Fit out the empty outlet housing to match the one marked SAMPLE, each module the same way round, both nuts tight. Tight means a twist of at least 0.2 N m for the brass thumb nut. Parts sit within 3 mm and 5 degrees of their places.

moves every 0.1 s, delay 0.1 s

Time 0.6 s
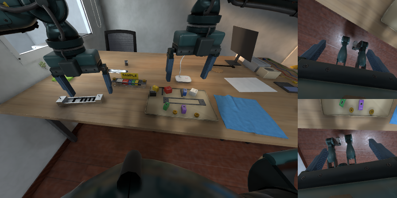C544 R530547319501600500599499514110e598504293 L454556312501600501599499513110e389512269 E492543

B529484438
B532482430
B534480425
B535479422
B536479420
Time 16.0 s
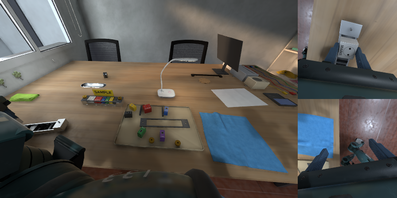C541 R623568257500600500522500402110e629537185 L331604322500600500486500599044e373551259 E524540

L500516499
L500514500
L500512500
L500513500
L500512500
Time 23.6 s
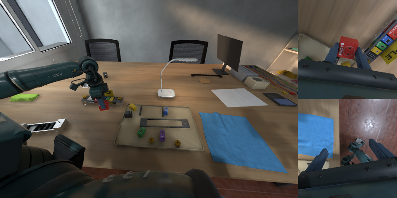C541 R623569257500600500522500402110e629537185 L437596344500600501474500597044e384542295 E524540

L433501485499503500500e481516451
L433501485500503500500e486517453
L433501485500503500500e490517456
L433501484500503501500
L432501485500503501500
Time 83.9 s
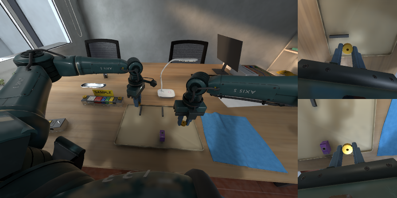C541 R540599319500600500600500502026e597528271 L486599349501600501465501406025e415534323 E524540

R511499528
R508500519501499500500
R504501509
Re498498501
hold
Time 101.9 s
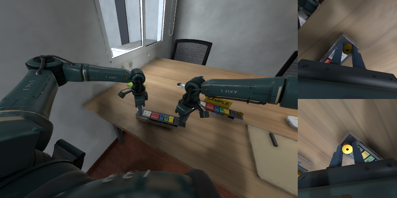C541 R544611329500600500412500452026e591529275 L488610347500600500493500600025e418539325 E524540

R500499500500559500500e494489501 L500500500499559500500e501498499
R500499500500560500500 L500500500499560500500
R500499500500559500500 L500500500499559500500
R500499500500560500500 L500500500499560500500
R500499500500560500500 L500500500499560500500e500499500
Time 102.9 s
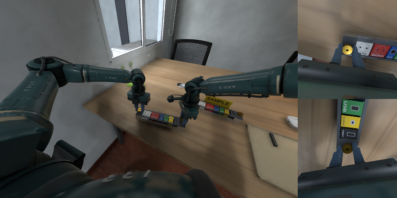C541 R544611329500600500505500600026e584519276 L488611347500600500588500453025e418540325 E524540

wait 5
R500498500
hold
hold
R500498500500500500510 L500500500500500500510
R500498500500500500509
hold
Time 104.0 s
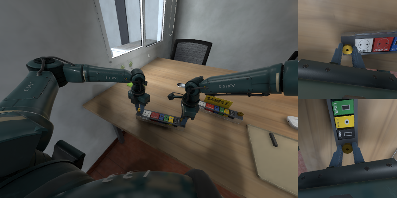C541 R544611329500600500517500598028e583518276 L488611347500600500582500443026e418540324 E524540

hold
R500501500500487500500 L500500500500487500500
R500501500500465500500 L500500500500464500500e500498500
R500500500500448500500 L500500500500448500500
R500500500500441500500 L500500500501441500500
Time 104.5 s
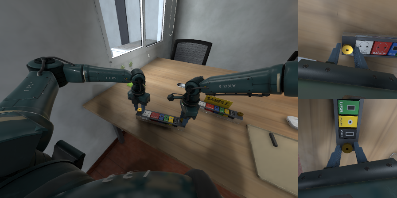C541 R544611329500600500495500600035e584519276 L488611347500600500593500463035e418540325 E524540

R500501500500441500500 L500501500501441500500e501498500
R500500500500441499500 L500500500501441500500
R500500500500441499500 L500499500501441500500
R500500500500440500500 L500499500500440500500
R500501500500440500500e505507500 L500500500500440500500
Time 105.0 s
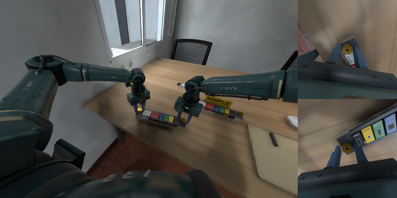C541 R544610329500600500411501545035e588525276 L488610347500600500578500562035e418539325 E524540

R501500500500441500500 L500500500501441500500
R500500500500441500500 L500500500501441500500
R500500500500441500500 L500501500501440500500
R500500500500441500500 L500500500500441500500e501497500
R500500500500441500500e503505499 L500500500500441500500
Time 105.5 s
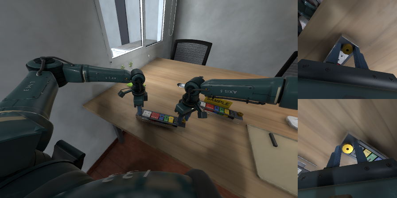C541 R544611329500600500418500443035e591530275 L488611347500600500482500598035e418540324 E524540

R500500500500440500500 L500499500501440500500
R500500500500440500500 L500500500501440501500
R500501499500440500500 L500501500500441500500
R500500500500441500500 L500500500500441500500
R500500500500440500500 L500500500501439500500
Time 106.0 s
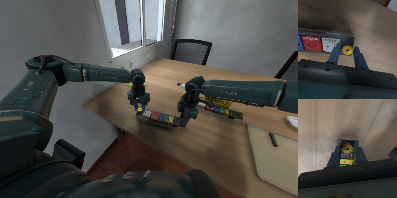C541 R544610329500600500511500401035e593533275 L488611347500600500405500532035e418539325 E524540

R500500500500441499500e501503500 L500500500501440501500e501498500
R500500500500440499500 L500500500500440500500
R500500500500440500500 L500499500500440500500
R500500500500453500486 L500500500500453500487
R500500500500476500500 L500500500500476500500
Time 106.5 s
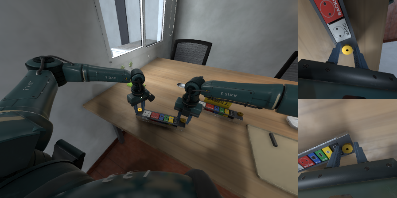C541 R544610329500600500592500462035e594536275 L488611347500600500427500432035e418539325 E524540

R500500500500493500500
hold
L500500500500500501495
R500500500500500500493
R500500500500513500504 L500500500500513500500
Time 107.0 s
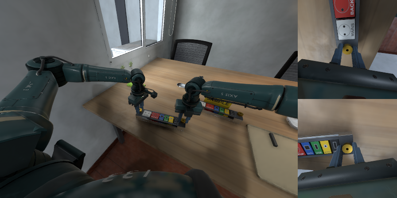C541 R544610329500600500598500483026e594537275 L488611347500600500443500418025e418539325 E524540

R500500500500536500500e498495501 L500500500500536500500e499497499
R500500500500553500500 L500500500500553500500
R500500500500559500500 L500500500499559500500
R500500500500559500500 L500500500499560500500
R500500500500559500500e497493500 L500500500499560500500e500499501
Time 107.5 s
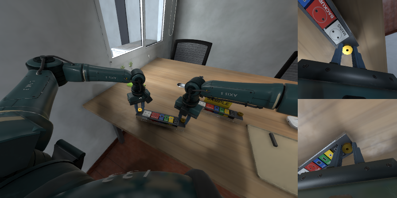C541 R544610329500600500568500427026e593535275 L488611347500600500405500469025e418539325 E524540

R500500500500560501500 L500500500499559500500
R500500500500560501500 L500500500499559500500
R500500500500560500500 L500500500499560499500
R500500500500559500500 L500500500499560499500e500500500
R500500500500560500500 L500500500500560499500
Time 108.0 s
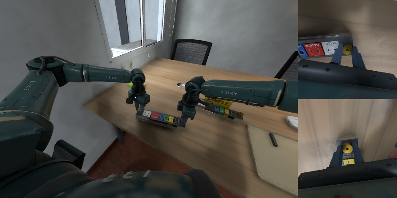C541 R544610329500600500469500405026e592532275 L488611347500600500427500568025e418540325 E524540

R500500500500560500500e495491501 L500500500500559500500
R500500500500560500500 L500500500499560500500e500500500
R500500500500560500500 L500500500499561500500
R500500500500560500500 L500500500499560500500
R500500500500560500500 L500500500499560500500e500499500
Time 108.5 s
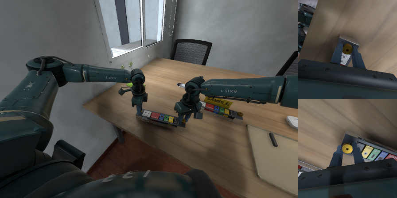C541 R544611329500600500402500482026e590528275 L488611347500600500525500597025e418540325 E524540

R500500500500560500500 L500500500499560500500
R500500500500560500500e493488500 L500500500499560500500
R500500500500560500500 L500500500499560500500
R500500500500559500500 L500501500499559500500
R500500500500559501500 L500501500499559500500e500499500
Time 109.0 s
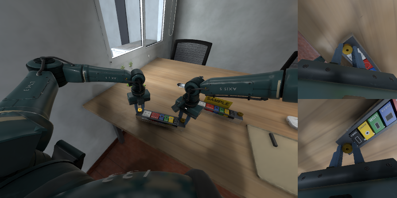C541 R544611329500600500438500578026e587523276 L488611347500600500597500524025e418540325 E524540

R500500500500560501500 L500501500499560500500
R500500500500547500500 L500501500500547500500
R500500500500524500500 L500500500500524500500
hold
hold
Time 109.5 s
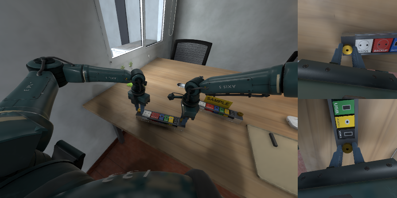C541 R544611329500600500517500599026e584519276 L488611347500600500583500444025e418540325 E524540

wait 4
R500501500
hold
hold
R500501500500500500510 L500500500500500500510
R500501500500500500509
hold
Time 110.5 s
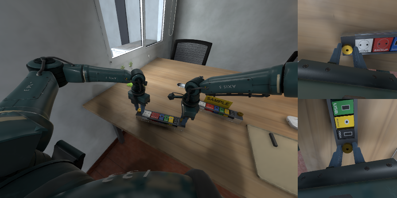C541 R544611329500600500518500598032e584519276 L488611347500600500582500443034e418540325 E524540

hold
R499500500500487500500 L500500500500487500500
R500500500500464499500 L500500500500465500500e501496500
R501500500500447499500e506508500 L500500500500448500500
R500500500500441500500 L500500500501441500500
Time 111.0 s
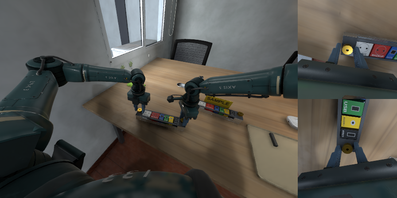C541 R544611329500600500485500599035e585520276 L488610347500600500596500472035e418539325 E524540

R500499500500441500500 L499500500501440501500
R500501500500441500500 L499501500500441500500
R500500501500441500500 L500500500500441500500
R500500500500440500500 L500500500501439500500
R500500500500440500500 L501500500501440500500
